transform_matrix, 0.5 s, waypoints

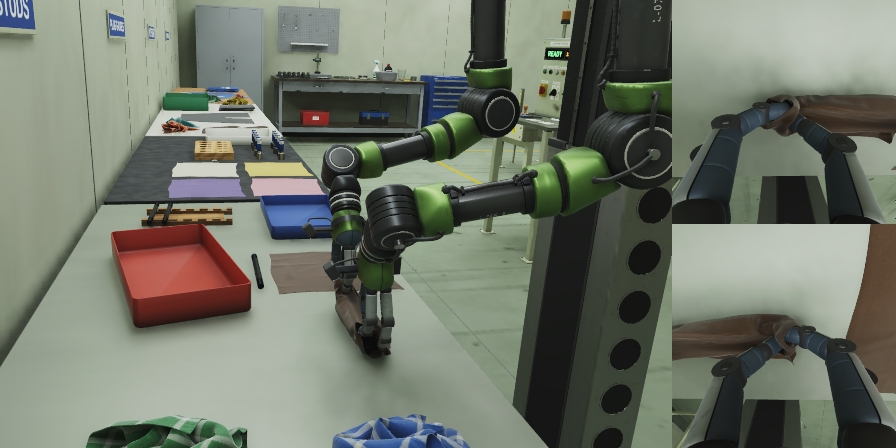R 349 -107 870, 0 7 -100, 0 -100 -7, 11, tips 0 -7 144, 12 3 141, -12 37 147. L 349 78 869, 0 -6 -100, -1 -100 6, 12, tips 0 9 145, 12 -2 140, -12 -38 147. Base. Camera 609 937 1316, -21 -93 -29, -98 21 4
right matrix: 1.000 0.000 0.001 0.349 0.000 -0.998 0.070 -0.107 0.001 -0.070 -0.998 0.870; gripper: 0.011; thumb: 0.000 -0.007 0.144; index: 0.012 0.003 0.141; middle: -0.012 0.037 0.147
left matrix: 1.000 -0.006 0.000 0.349 -0.006 -0.998 -0.064 0.078 0.001 0.064 -0.998 0.869; gripper: 0.012; thumb: 0.000 0.009 0.145; index: 0.012 -0.002 0.140; middle: -0.012 -0.038 0.147
base: 0.000 0.000 0.000

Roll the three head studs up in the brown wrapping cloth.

right matrix: 1.000 -0.001 0.002 0.378 -0.001 -0.997 0.071 -0.107 0.002 -0.071 -0.997 0.860; gripper: 0.000; thumb: 0.000 0.003 0.139; index: 0.012 -0.005 0.136; middle: -0.012 0.038 0.147
left matrix: 1.000 0.004 -0.005 0.377 0.004 -0.997 -0.071 0.077 -0.006 0.071 -0.997 0.860; gripper: 0.000; thumb: 0.000 -0.002 0.140; index: 0.012 0.004 0.137; middle: -0.012 -0.037 0.147
